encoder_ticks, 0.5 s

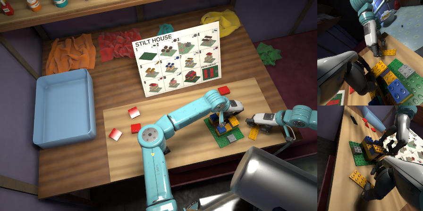R joints 80 76 -87 125 74 -41 0, 435 -242 818, 0 0 -100, 63 77 0, 18, tips 16 23 106, 17 70 108, 6 44 75. L joints 92 5 -87 79 85 -53 -8, 500 -131 866, 0 -1 -100, -17 99 -1, 8, tips 18 -30 107, 18 -62 108, 6 -45 66. Torso joints 218. Base. Camera 114 217 1851, 46 -4 -89, -20 -98 -7
2954,2912,1058,3476,2895,1583,2053,18,16,23,106,17,70,108,6,44,75,3096,2100,1057,2944,3014,1447,1957,8,18,-30,107,18,-62,108,6,-45,66,218,0,0,2048

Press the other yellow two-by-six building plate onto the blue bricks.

2920,2892,1043,3448,2856,1612,2057,14,18,26,106,17,66,108,6,44,74,3074,2094,1051,2925,3006,1460,1941,0,17,-32,105,19,-56,106,6,-45,66,218,0,0,2048
